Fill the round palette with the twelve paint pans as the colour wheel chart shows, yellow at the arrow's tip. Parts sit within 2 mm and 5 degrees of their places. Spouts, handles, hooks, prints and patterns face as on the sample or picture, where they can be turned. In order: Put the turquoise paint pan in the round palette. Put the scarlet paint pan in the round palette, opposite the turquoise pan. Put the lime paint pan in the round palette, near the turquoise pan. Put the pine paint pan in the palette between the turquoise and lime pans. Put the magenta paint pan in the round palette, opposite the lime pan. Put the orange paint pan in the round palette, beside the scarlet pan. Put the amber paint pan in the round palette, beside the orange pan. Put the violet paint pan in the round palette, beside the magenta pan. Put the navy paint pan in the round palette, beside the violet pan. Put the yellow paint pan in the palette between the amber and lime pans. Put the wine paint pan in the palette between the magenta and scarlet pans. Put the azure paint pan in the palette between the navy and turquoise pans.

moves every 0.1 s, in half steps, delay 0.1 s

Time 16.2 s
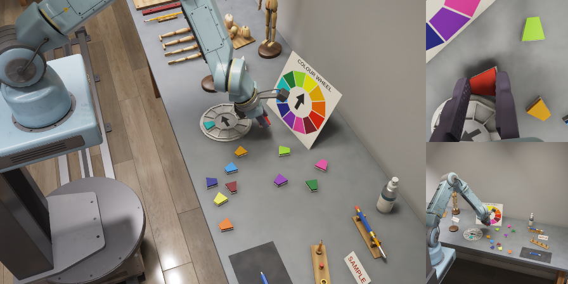C548 R519715453545589503506500400029e459606488

R491500521500462502500
R493500521500462502500
R493498521500462500500
R491500521500462498500
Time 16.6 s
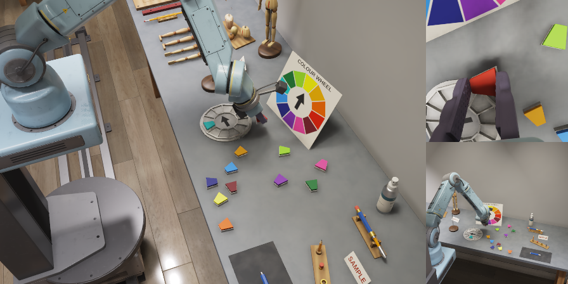C548 R517715457541590515535500406029e460605485

R491500521500462500500
R492500519500460500500
R491500521502460498500
R489502520502462498500
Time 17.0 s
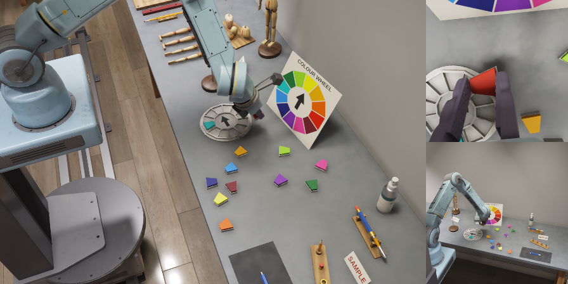C548 R515715462535590527561500420029e461604481

R492502519500462498500
R492502519500462500500
R490502518502460500500
R489502520502462498500
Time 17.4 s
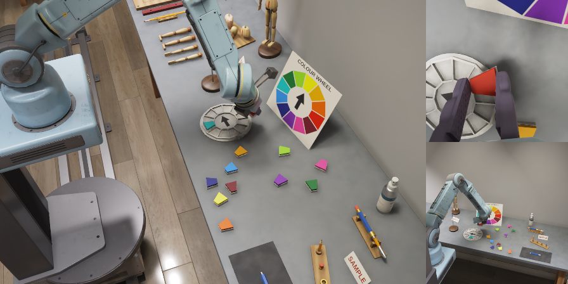C548 R513716466526589537581500441029e462604477

R490502518502462498500
R490504518502460498500
R492504519504462499500
R490504518504462501500
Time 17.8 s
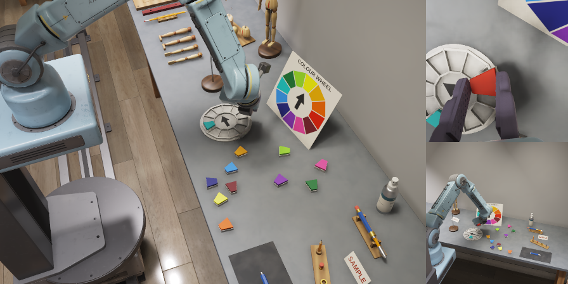C548 R511716470515588545595500468029e463605474

R490504518502462500500
R490506518502462498500
R488506516504462499500
R489508514504462501500
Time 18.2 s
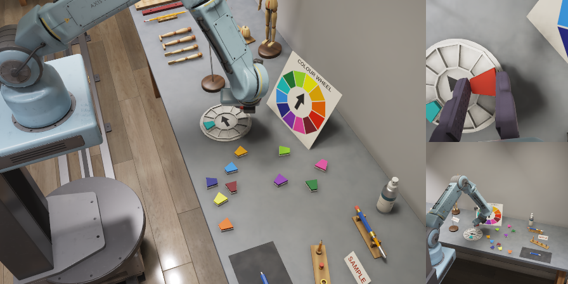C548 R509717474502587549600500496029e465607471

R490508516504462501500
R491510514504462501500
R491512512504462501500
R494514509504468501500
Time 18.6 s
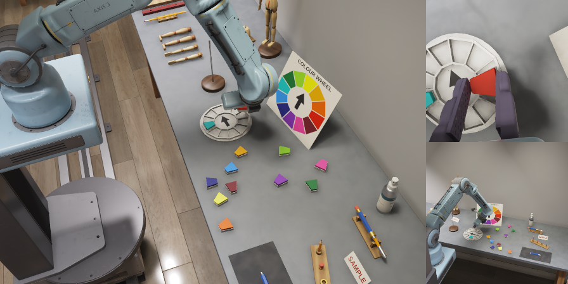C548 R507719477486585550597501525029e466611470

R495516505502476500500
R498510502500486500500
R500502502
hold
